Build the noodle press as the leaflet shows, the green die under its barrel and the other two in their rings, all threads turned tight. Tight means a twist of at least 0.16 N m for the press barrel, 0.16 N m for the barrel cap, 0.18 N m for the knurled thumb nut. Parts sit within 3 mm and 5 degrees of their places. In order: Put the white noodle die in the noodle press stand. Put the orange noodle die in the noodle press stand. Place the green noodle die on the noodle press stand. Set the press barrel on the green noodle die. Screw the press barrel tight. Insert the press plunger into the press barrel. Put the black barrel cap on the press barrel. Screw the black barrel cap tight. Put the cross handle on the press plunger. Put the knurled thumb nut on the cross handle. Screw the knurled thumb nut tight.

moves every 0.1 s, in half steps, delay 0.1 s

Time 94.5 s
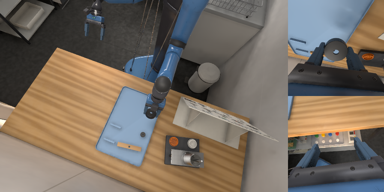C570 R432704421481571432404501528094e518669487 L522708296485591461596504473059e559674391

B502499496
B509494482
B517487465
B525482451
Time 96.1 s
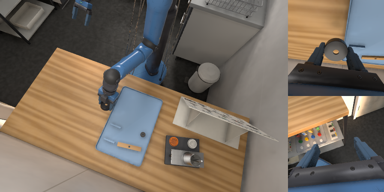C570 R404704452463571440415501553094e506669493 L458708308475591467585504448059e519674390

L503498499
hold
hold
L504484493502494501500
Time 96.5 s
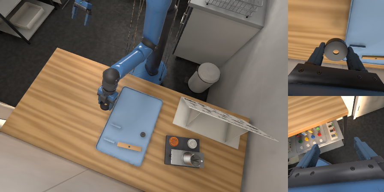C570 R405704452463571440415500553094e506669493 L458708308475591467585505448059e519674390

L512466481503486504500
L532450456508466511500
L555442429513446518500
L567444413517436520500
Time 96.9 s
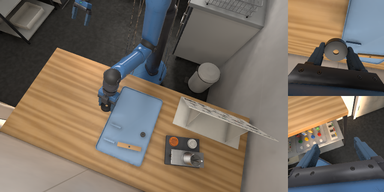C570 R404704452463571440415501553094e506669493 L463699301476591466593512466059e516673383

L572450409518432521500
L572454409518432521500
L571456411517430520500
L574456414517430520500
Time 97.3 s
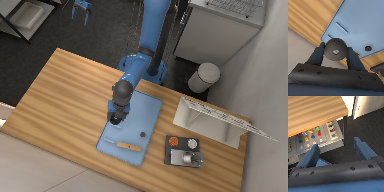C570 R404704452463571440415501553094e506669493 L479689281478592467594529519059e514669366

L576456413517430520500
L578456414517430520500
L582458416515428519500
L584458420515428519500
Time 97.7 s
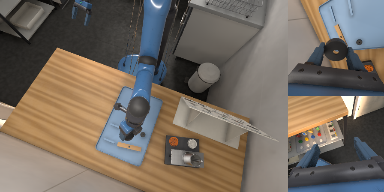C570 R404704452463571440415501553094e506669493 L496679262481593468564536567059e517662348

L584456424518428518500
L587454428518426518500
L587454432517424515500
L589456440518422514500
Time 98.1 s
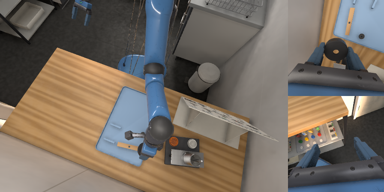C570 R404704452463571440415501553094e506669493 L515670245485595471512530595059e524649331

L593456447518420514500
L595456457518418514500
L595456468520416513500
L596456480522412509500
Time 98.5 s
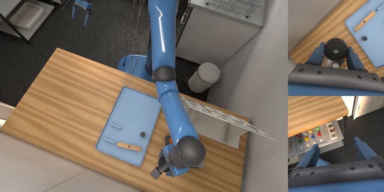C570 R404704452463571440415501553094e506669493 L536660234490597478451514586059e533633318

L594460492521412507500
L593466508521410504500
L588474516521410502500
L577492522519420498500
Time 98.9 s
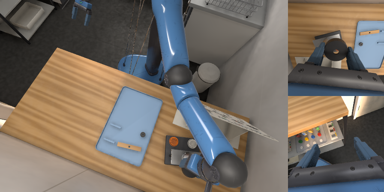C570 R404704452463571440415501553094e506669493 L557652234496600491407499536059e543619312

L561508522515436497500
L537520515509462496500
L515522506504484497500
L503516504
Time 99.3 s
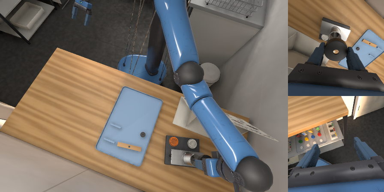C570 R405704452463571440415500553094e506669493 L568655237500600500400500496059e546616312

L499506502
hold
L500498500
L500498500
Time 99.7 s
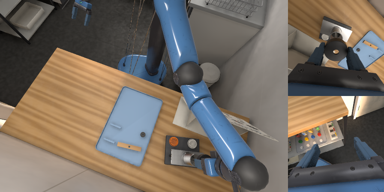C570 R404704452463571440415501553094e506669493 L568656238500600500400500495059e546617312

L500502500
L497510501
L497518501
L499524502
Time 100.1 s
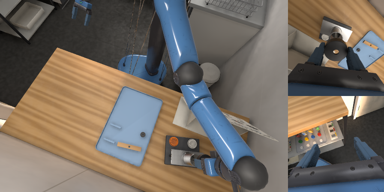C570 R404704452463571440415501553094e506669493 L568658238500600500400500495059e546618312

L500526500
L500526500
L500526500
L500526500
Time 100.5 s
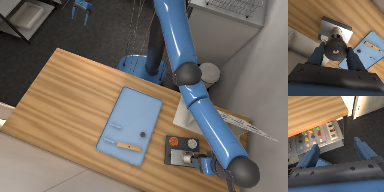C570 R404704452463571440415501553094e506669493 L568664238500600500400500495059e546620313

L499524502
L499526502
L500528500
L501528498
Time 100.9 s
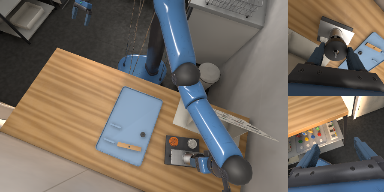C570 R404704452463571440415501553094e506669493 L568670238500600500400500495059e545621314

L500526500
L500524500
L500518500
L500510500
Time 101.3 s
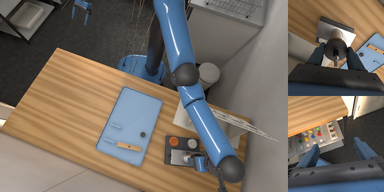C570 R404704452463571440415501553094e506669493 L568676238500600500400500495059e545622314

L500506500
L500506500
hold
hold
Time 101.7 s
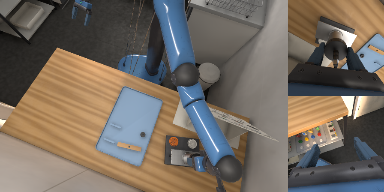C570 R404704452463571440415501553094e506669493 L568677238500600500400500495059e545622314

hold
hold
L497498501
hold
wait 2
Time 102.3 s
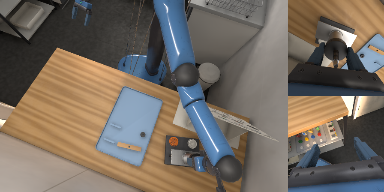C570 R404704452463571440415500553094e506669493 L568677238500600500400500495059e545623314

L496500503500534500500
L497500501500570500500
L499500502500594500500
L499500502500608500500
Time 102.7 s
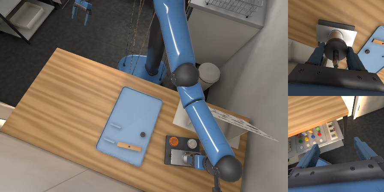C570 R404704452463571440415500553094e506669493 L568677238500600500405500530059e545622314

L499500502500612500500
L499500502500614500500
L499500502500614500500
L497500501500614500500
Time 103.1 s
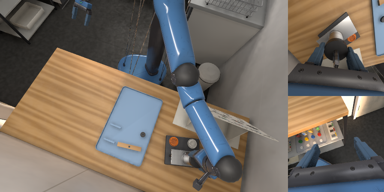C570 R404704452463571440415500553094e506669493 L568677238500600500461500592059e545622314

L498500499500614500500
L498500499500614500500
L498498499500614500500
L498498499500614500500
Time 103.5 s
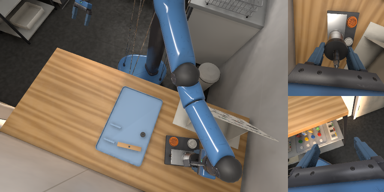C570 R404704452463571440415501553094e506669493 L568678238500600500545500589059e545622314

L498498499500614500500
L498498499500614500500
L498498499500614500500
L496498498499614502500
